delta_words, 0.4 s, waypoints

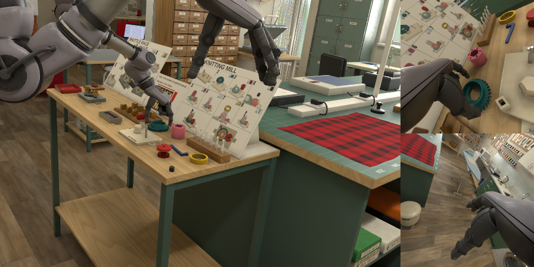R 58 107 596, 1 100 0, 99 -1 11, 96, tips 15 -12 123, 26 105 124, 5 106 125, -16 106 122, -40 102 103. L -116 462 1407, 0 100 1, -99 0 13, 51, tips 15 -1 124, 25 -91 126, 5 -44 75, -11 -40 66, -27 -38 60. Base. Camera 496, 3 33 94, 100 -9 0

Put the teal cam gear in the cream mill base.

R right 0t500500500i500500500r500500500 L down 7 away 1 tipaway 0 close 2t500498500i500502500m500500500r500500500l500500500 B500500500
